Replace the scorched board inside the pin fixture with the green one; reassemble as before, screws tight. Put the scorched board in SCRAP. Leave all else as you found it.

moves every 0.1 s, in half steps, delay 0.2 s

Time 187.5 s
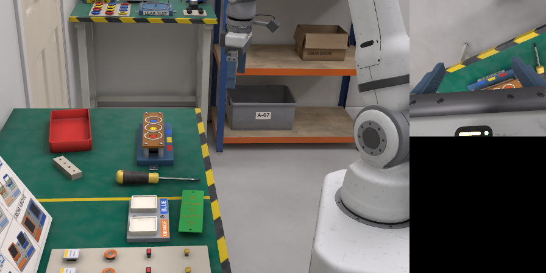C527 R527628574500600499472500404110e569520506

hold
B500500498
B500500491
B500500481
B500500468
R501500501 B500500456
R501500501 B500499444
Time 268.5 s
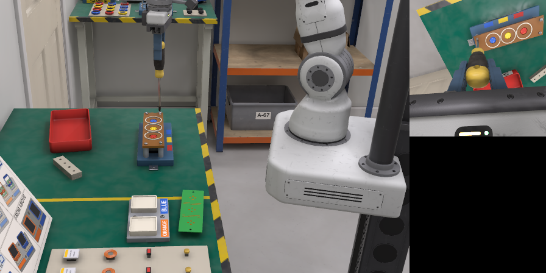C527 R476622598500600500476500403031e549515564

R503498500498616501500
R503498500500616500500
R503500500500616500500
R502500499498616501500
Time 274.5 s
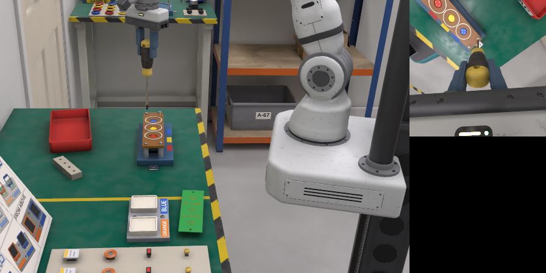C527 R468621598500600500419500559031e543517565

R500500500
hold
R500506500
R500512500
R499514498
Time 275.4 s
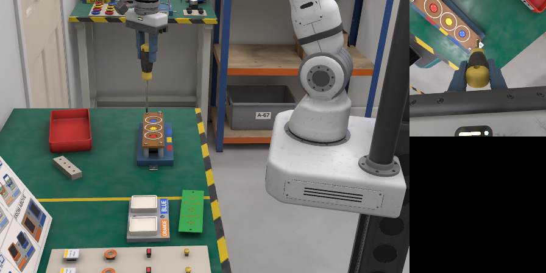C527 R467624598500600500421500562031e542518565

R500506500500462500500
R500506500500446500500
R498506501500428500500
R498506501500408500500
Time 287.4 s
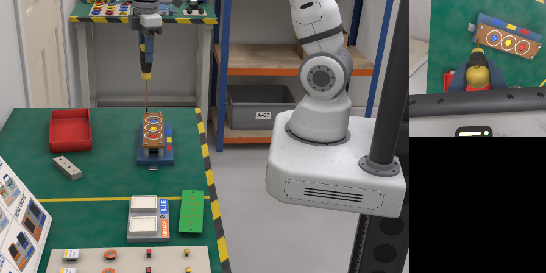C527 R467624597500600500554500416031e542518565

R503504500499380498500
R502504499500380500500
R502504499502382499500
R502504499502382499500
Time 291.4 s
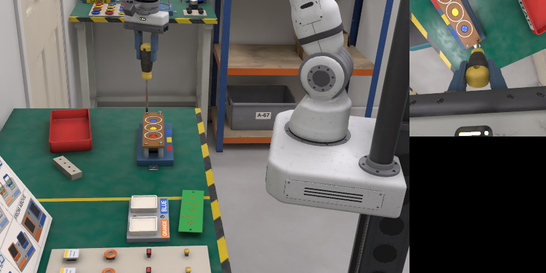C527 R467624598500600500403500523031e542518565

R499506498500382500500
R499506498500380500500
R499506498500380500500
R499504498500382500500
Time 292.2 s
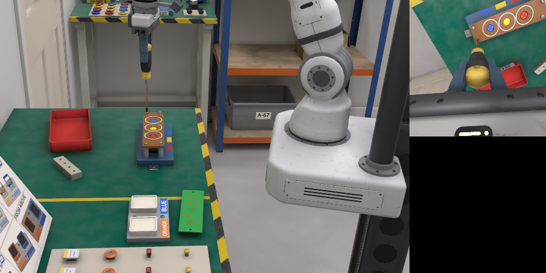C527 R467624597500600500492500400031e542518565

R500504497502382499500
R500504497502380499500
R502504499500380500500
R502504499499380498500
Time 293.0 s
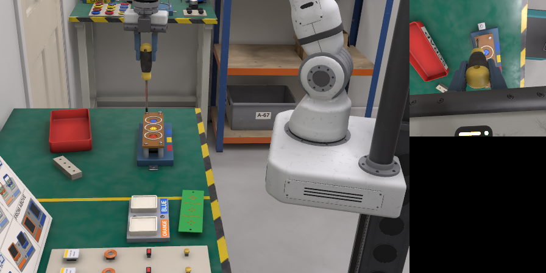C527 R467624597500600501600500507031e542518565

R503504500502388499500
R500496500502428499500
R501490502500480500500
R500488500500542500500
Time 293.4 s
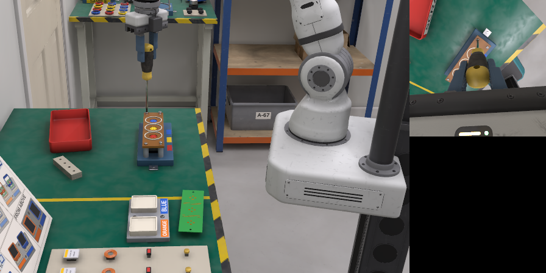C527 R467624597500600500564500577031e542518565

R502492499500590500500
R499498498500612500500
R497500500498616501500
R497500500498616501500
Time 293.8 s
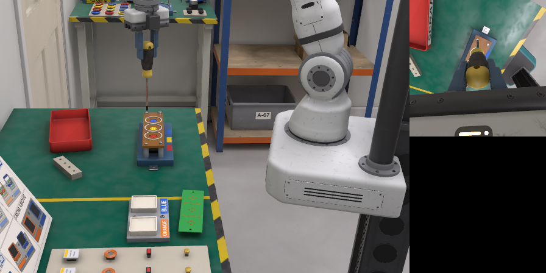C527 R467622597500600500589500546031e543517565

R500500500500616500500
R500500500499616498500
R500498500498616501500
R498498501498618501500
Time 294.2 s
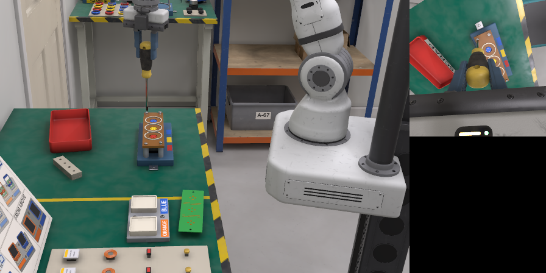C527 R467622597500600500593500463031e543517565

R500500500500618500500
R498500501500616500500
R498500501498616501500
R501498502498616501500
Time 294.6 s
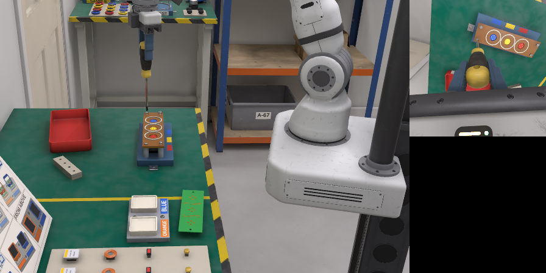C527 R467622597500600500532500405031e542518565

R501500502497616500500
R501500502500618500500
R501500502500618500500
R503498500498616501500
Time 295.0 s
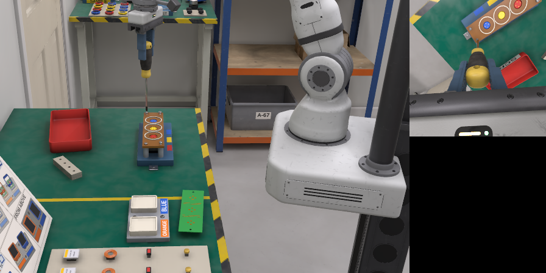C527 R467622597500600499450500413031e542518565

R501498502498616501500
R501500502500616500500
R500500500500616500500
R502502499498618501500
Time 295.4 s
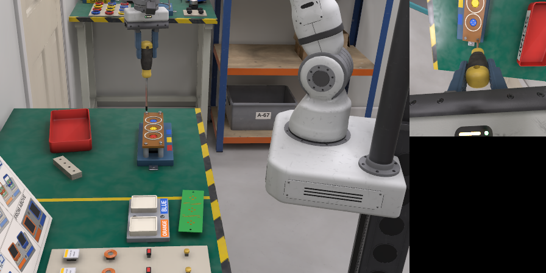C527 R467622598500600500402500482031e542518565

R502504499498610501500
R502508499500570500500
R500510500
R500508500
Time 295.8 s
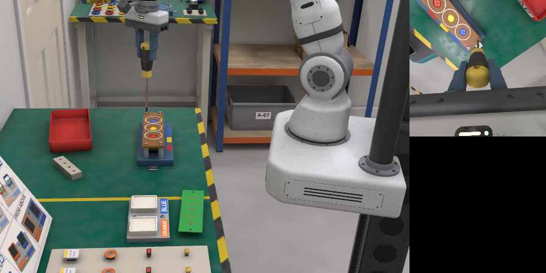C527 R467623598500600500418500558031e542518565

hold
hold
hold
R498506501500452500500
R498504501500404500500
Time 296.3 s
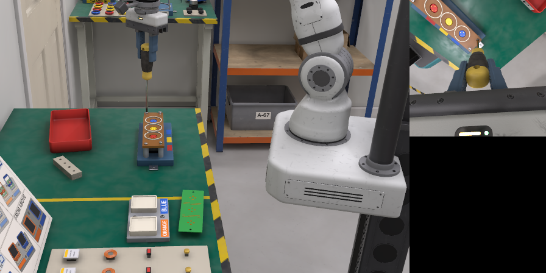C527 R467624598500600500421500562031e542518565

R498504501500384500500
R497504500500382500500
R499504498500380500500
R499504498500380500500
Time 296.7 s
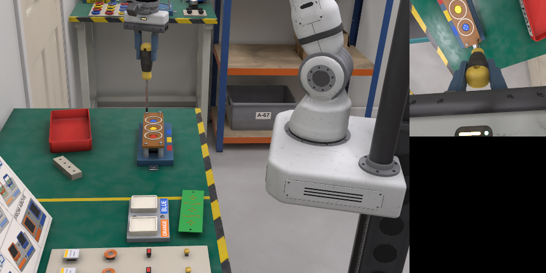C527 R467624598500600500401500512031e542518565

R499504498500382500500
R499504498500382500500
R499504498500380500500
R500504497500380500500
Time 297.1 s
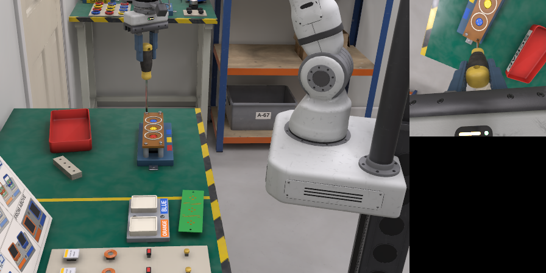C527 R467623598500600500426500433031e542518565

R500504497500380500500
R500504497500382500500
R500504497500382500500
R500504497500380500500
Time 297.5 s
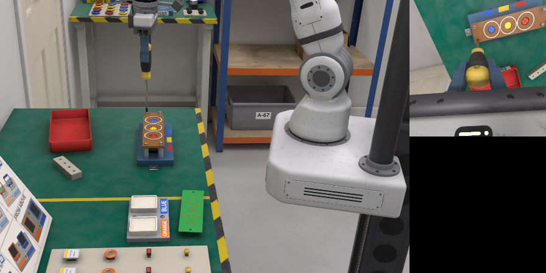C527 R467623597500600500503500400031e542518565

R500504497500380500500
R500504497500380500500
R502504499500380500500
R502504499500382500500
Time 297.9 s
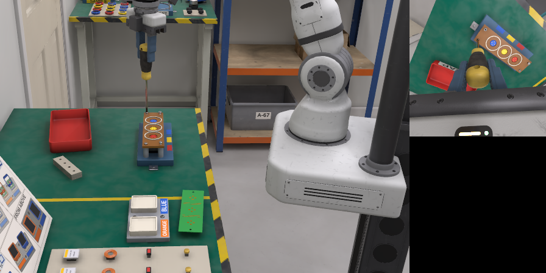C527 R467623597500600500578500437031e542518565

R502504499502382499500
R502504499502380499500
R503504500500380500500
R501502502500388500500
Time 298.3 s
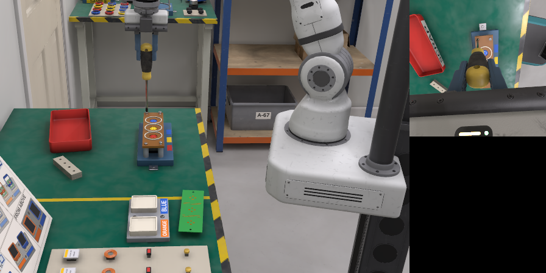C527 R467623597500600500598500517031e542518565

R501496502500428500500
R500490500500480500500
R500488500500544500500
R499492498500590500500
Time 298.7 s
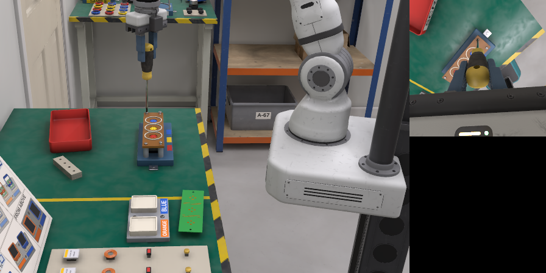C527 R467623597500600500562500579031e542518565

R499498498500612500500
R499500498500616500500
R500498500498616501500
R498498501498616501500
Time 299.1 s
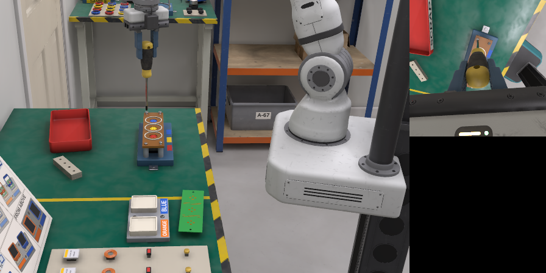C527 R467622597500600500593500536031e543517565

R498500501499616498500
R500500500499616498500
R500500500500618500500
R500498500498618501500
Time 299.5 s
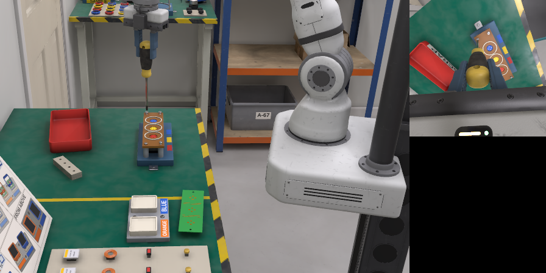C527 R467622597500600500588500453031e542517565

R500500500498616501500
R500500503500616500500
R501500502500616500500
R500498500498616501500
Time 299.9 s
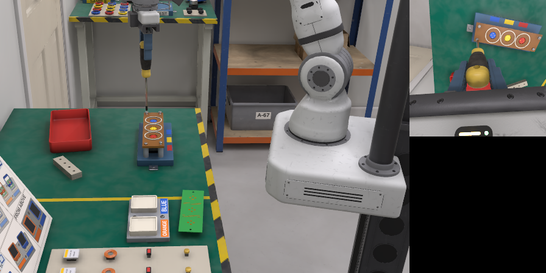C527 R467622597500600500522500403031e542518565

R501500502498618501500
R501500502500618500500
R501500502500616500500
R500498500498616501500
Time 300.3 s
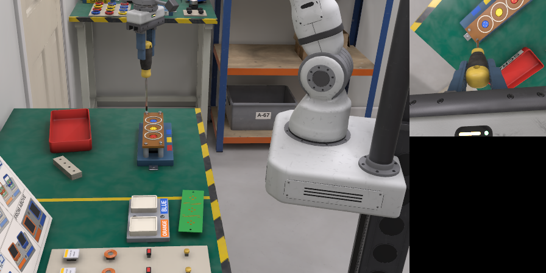C527 R467622597500600500441500420031e542518565

R501498502498616501500
R503500500498616501500
R503502500500618500500
R502504499500610500500
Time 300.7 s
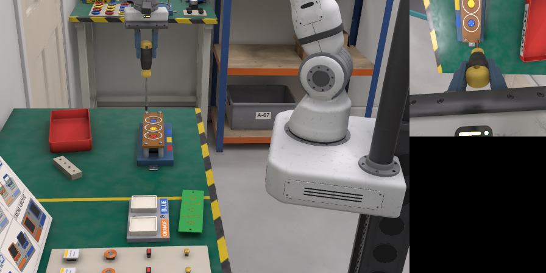C527 R467622598500600500400500492031e542517565

R500508500500568500500
R500512500500526500500
hold
hold
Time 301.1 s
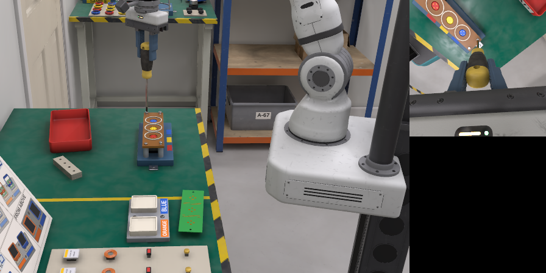C527 R467623598500600500420500560031e542518565

R500506500500450500500
R498506501500400500500
R498506501500378500500
R497506500500376500500
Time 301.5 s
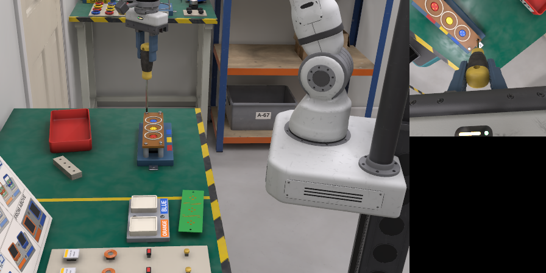C527 R467623598500600500414500551031e542518565

R499506498500376500500
R499506498500378500500
R499506498500378500500
R498506497500376500500
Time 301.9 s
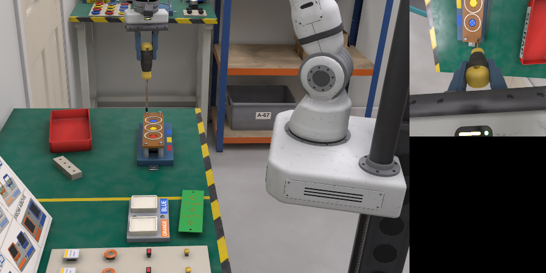C527 R467623598500600500406500466031e542518565

R499506496500376500500
R500504497500376500500
R500504497500376500500
R500504497500376500500
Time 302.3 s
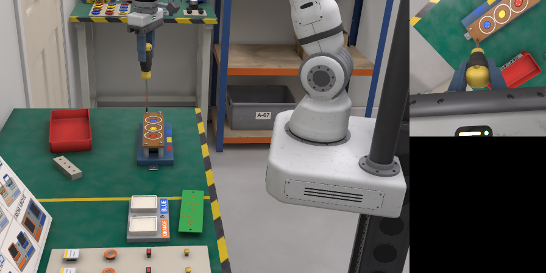C527 R467623597500600500467500406031e542518565

R500504497500376500500
R502504499500378497500
R502504499500378497500
R503504498502376499500
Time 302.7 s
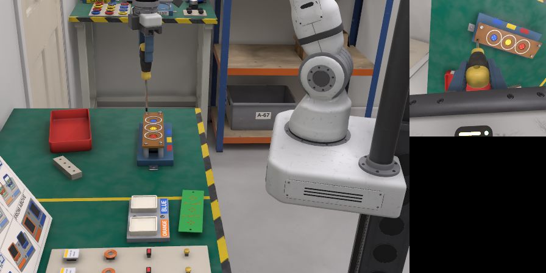C527 R467623597500600500553500415031e542518565

R503504498500376500500
R503504500502384499500
R503498500500424497500
R502492499499468498500
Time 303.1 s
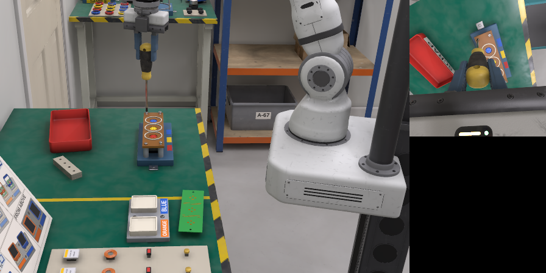C527 R467623597499600500599501488031e542518565

R500490500500490500500
hold
R500498500500500500500
hold
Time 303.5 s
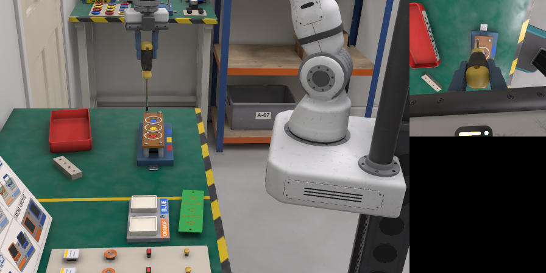C527 R467622597500600500598500522031e543517565

hold
R500496500
R500494497500504500500
R502486489500524500500
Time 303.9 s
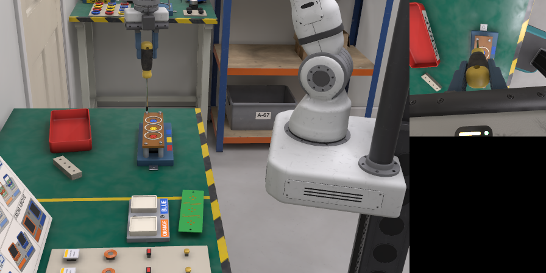C527 R467622597500600500598500522031e543517565

R502480476500548500500
R503484460500578500500
R505494449498604501500
R505498444498616501500
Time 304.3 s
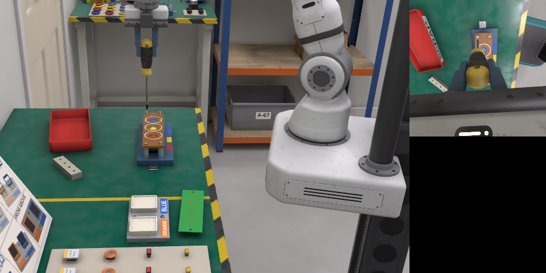C527 R467620595500600500600500504031e544517563

R505500444497618500500
R504500445497618500500
R504500445497620500500
R505498444500620500500
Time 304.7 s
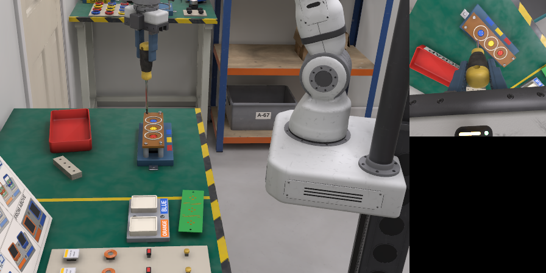C527 R468619583500600500572500431031e547515559

R505498444500618500500
R503500443498618501500
R504500445497620500500
R505500444497620500500
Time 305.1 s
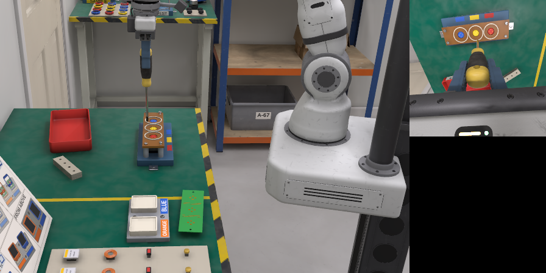C527 R469619571500600501494501400031e550514555

R505498444498618501500
R504498445498618501500
R503502448498618501500
R503512463497612500500
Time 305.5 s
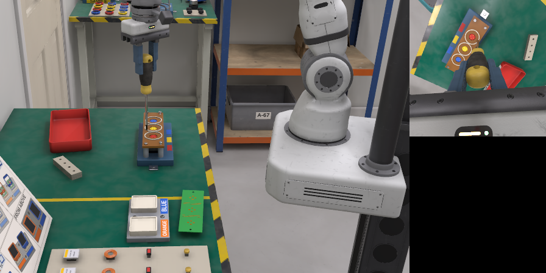C527 R470619559500600500419500441031e551513552

R501520482497598500500
R501516494500560500500
R499506498500522500500
R502498499
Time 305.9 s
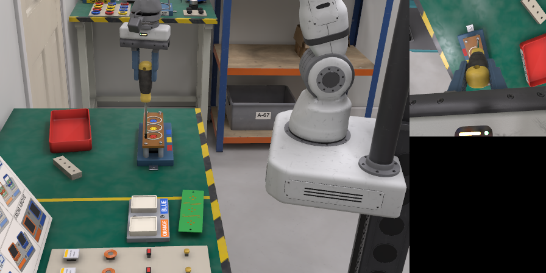C527 R471621551500600500401500517031e551513550

R501498502500500500500
hold
R500500500
R500504500
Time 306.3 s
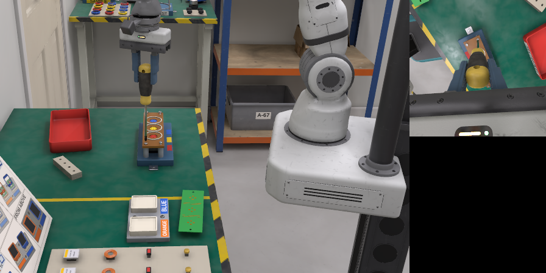C527 R471622551500600500404500527031e550514550

R502510499
R502514499
R500512500
R500506500500494500500
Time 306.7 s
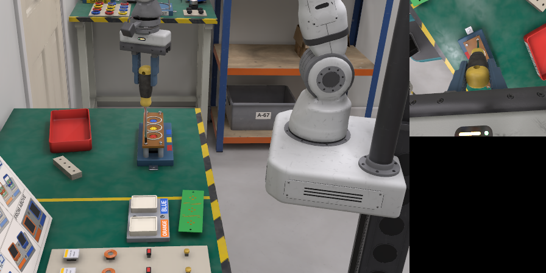C527 R471623551500600500404500527031e550514550

R500508500500486500500
R500508500500474500500
R500508500500462500500
R498508501500446500500
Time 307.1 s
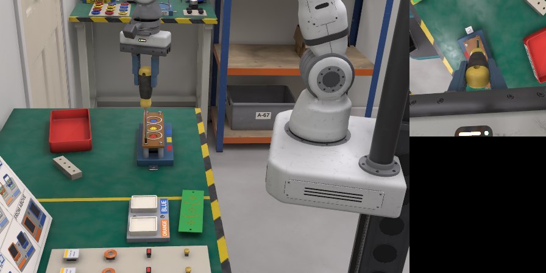C527 R471624551500600500402500520031e549514550

R498506501500428500500
R499504498500408500500
R499504498501394502500
R499504498500386500500
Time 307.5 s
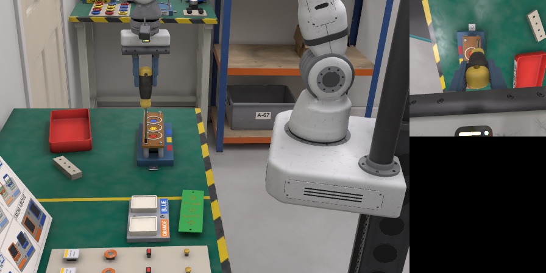C527 R471624551500600500403500476031e549514550

R499504498500384500500
R499504498500384500500
R500506497500384500500
R500506497500384500500
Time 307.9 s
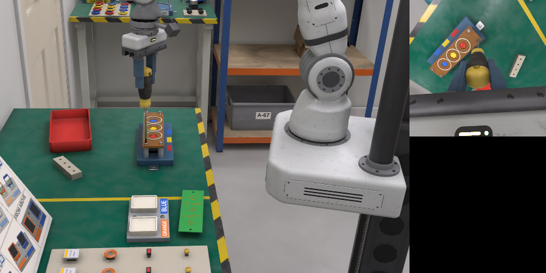C527 R470624551500600500452500412031e549514550

R500506497500384500500
R500506497500384500500
R500506497500382500500
R502506499500382500500
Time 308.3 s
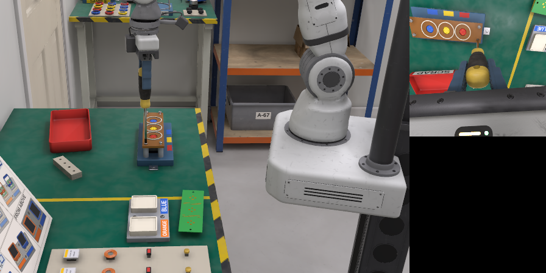C527 R470624550500600500534500406031e549514550

R502506499500384500500
R502506499500384500500
R502506499502384499500
R502506499502384499500
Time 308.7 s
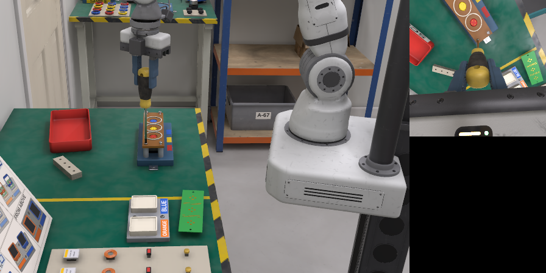C527 R471624550500600500593500464031e549514550

R503506500500384500500
R503506500499384498500
R501506502502384499500
R501506502502384499500
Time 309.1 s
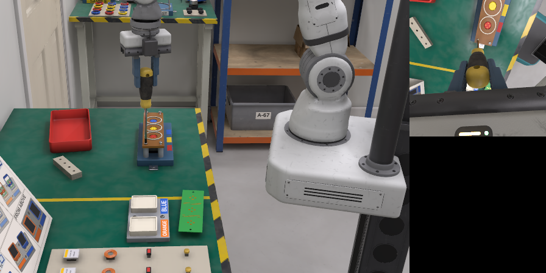C527 R471624550500600500589500546031e549514550

R501504502502392499500
R501498502500430500500
R501492502500480500500
R502490499500542500500
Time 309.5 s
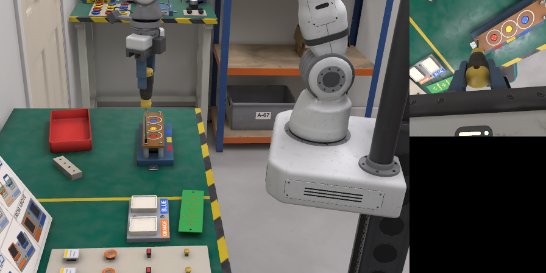C527 R471624550500600500530500595031e549514550

R502492499500590500500
R499496498499612498500
R497498500499616498500
R500500500500618500500
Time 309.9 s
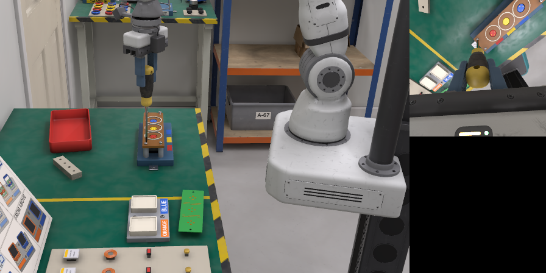C527 R471623550500600500564500577031e550514550

R500500500500616500500
R500500500500616500500
R497500500500616500500
R497500500500616500500
